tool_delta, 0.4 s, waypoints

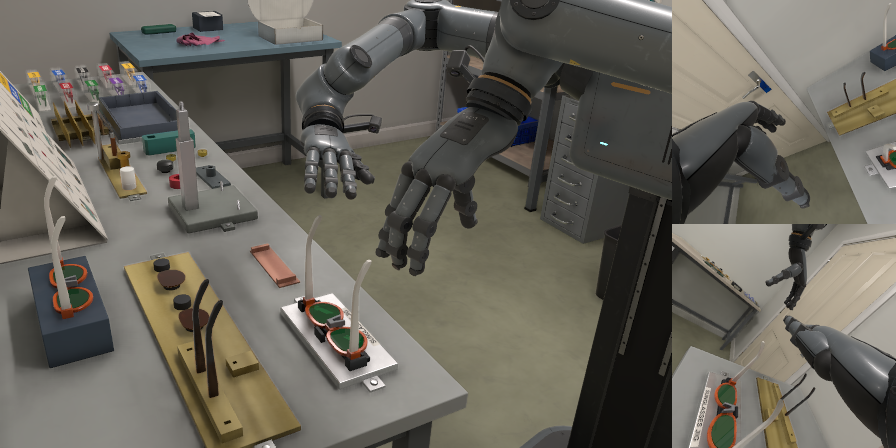R 2 420 857, -5 86 -50, 9 -50 -86, 26, tips 58 104 74, 33 140 100, 6 153 102, -22 144 97. L 109 326 615, 0 100 0, 76 0 65, 96, tips 17 13 122, 29 -106 123, 6 -107 125, -18 -107 121. Camera 618, 1 46 89, 100 -2 0

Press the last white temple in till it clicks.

R525484439500500500500t500499500i500503496m500500500r500500500 L500501500
